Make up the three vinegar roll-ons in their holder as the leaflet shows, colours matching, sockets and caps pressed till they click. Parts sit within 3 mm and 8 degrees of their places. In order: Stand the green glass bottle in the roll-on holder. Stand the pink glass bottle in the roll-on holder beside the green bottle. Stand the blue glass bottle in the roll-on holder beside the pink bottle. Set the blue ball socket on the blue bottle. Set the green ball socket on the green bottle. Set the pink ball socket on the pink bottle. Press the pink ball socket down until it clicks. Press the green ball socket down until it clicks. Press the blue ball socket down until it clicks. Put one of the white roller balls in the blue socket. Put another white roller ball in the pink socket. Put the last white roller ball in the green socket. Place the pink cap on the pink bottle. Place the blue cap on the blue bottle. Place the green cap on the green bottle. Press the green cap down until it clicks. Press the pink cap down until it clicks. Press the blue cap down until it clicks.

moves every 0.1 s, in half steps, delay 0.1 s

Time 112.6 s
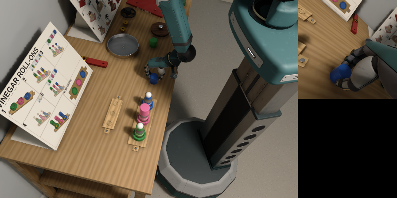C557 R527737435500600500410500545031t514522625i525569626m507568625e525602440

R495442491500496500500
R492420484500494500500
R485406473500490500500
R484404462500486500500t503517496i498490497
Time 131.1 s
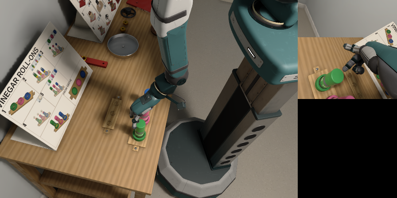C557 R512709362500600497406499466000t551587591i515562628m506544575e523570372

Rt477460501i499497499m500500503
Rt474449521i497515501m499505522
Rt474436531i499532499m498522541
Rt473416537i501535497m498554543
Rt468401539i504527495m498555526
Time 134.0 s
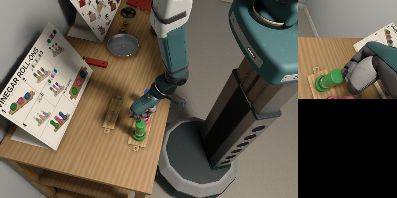C557 R512710363498600497406497465000t522544580i517552626m507544575e523571372

R500518500497498513500
R500516500497498513500
R500514500498498510500
R501518502i500499500
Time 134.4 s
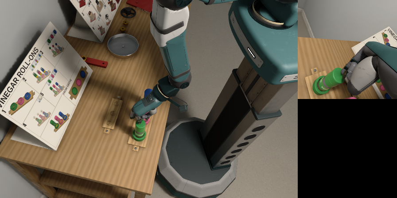C557 R511713362489599495408488463000t522544580i517549625m507544575e522578371

R504522502
R508526504
R511534507
R511538507
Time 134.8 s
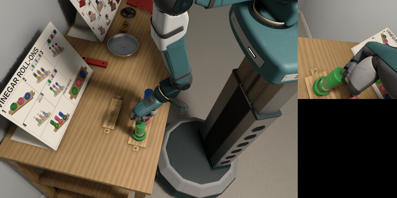C557 R511714362486599494408485463000t522544580i517549625m507544575e522581371

R511542507
Ri500497499
R508542506
Ri501495499
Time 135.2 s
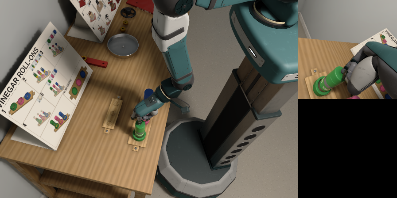C557 R512715362485599493408483463000t522544580i517551625m507544575e522583371

hold
R505540506i501496499
R504530505
R501518502
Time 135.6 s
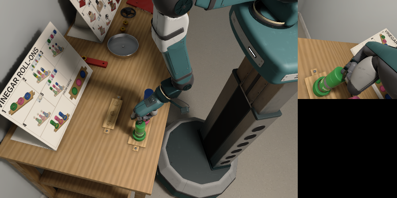C557 R512715362485599493408483464000t522544580i517550625m507544575e522583371

R497508500i501496499
R496498501i501496498
R499486506503500497500i500496499
R502472512502502499500
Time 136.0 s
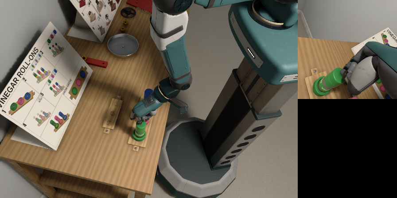C557 R511714362488599495408487463000t522544580i518545623m507544575e522581371

R506458529502506499500i500501500
R508454548500512500500i500503501
R513476562500516500500i500503501
R514506567500518500500i500500501
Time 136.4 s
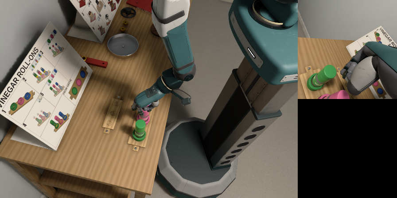C557 R513706369487599496406487468000t522544580i518547624m507544575e521574375

R512530558500516500500
R507538543500512500500i499500500
R505534527500508500500
R502526514
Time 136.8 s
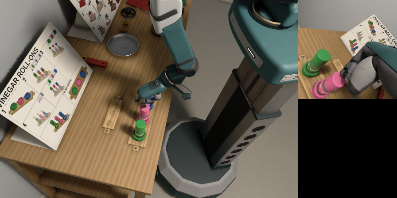C557 R515712380487599497403487478000t522544580i517546624m507544575e518580383

R504522507
R504522505
R508524504
R511532504i500501500
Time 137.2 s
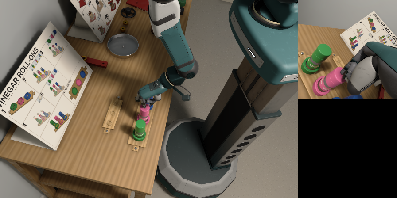C557 R515714381486599497403486479000t522544580i517547624m507544575e517584385

R509536505
R509538505
R509540505
hold
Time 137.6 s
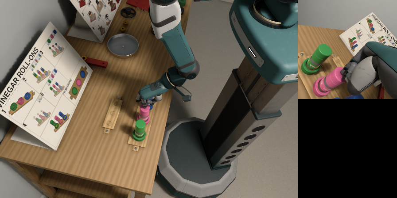C557 R516715381484599496403484480000t522544580i517547624m507544575e517586385

hold
R504528505
R501516504
R497506503
R497496503
